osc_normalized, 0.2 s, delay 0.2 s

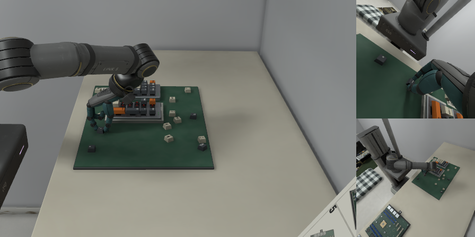R 388 105 22, 0 0 -100, -96 26 0, 5, tips 12 27 105, 13 53 106, 5 36 62. Base. Camera 520 -911 607, 5 87 -48, 100 -4 3

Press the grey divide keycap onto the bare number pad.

[-0.001, 0.006, 0.052, -0.001, 0.000, -0.028, 1.00, 0.006, 0.039, -0.012, 0.007, -0.041, -0.012, 0.000, 0.001, -0.018, 0.000, 0.000, 0.000]
